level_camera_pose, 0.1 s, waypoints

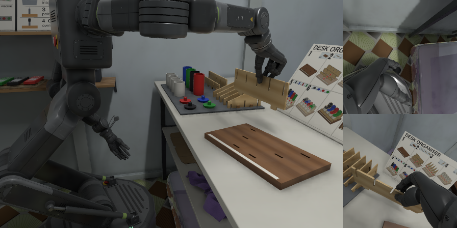R 308 167 788, -3 97 24, 94 -6 35, 0, tips 16 38 124, 24 53 126, 5 52 125, -10 43 56, -22 42 51. L -261 681 1217, 78 48 -41, 15 -77 -62, 96, tips 15 12 123, 21 -106 124, 4 -106 125, -13 -107 122, -28 -104 102. Base. Camera 1091, 0 34 94, 100 1 0
R577542447497597524594494535000t500500500i500500500m500500500r500500500l500500500 L435670554578548459515423438096t500500500i500500500m500500500r500500500l500500500 B500500500

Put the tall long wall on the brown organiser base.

R577543422497597524593494536000t503517494i497491496m501493496 L435670554577548459515423438096
